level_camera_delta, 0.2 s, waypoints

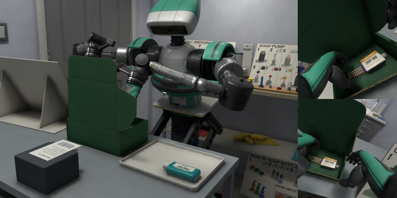R -212 264 1070, 25 96 -11, -65 9 -76, 65, tips 15 7 125, 21 87 126, 4 87 125, -12 87 122, -28 89 109. L -95 332 948, -4 100 2, 56 0 83, 65, tips 16 -8 125, 21 -86 125, 4 -90 125, -13 -87 121, -27 -89 109. Base. Camera 408, 0 25 97, 100 -2 0

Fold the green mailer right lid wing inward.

R515505505492493501499t500500500i501498500m500500500l500500500 L510450500503500504501t499502500i500500500m500502500r500500500l500500500 B500499501
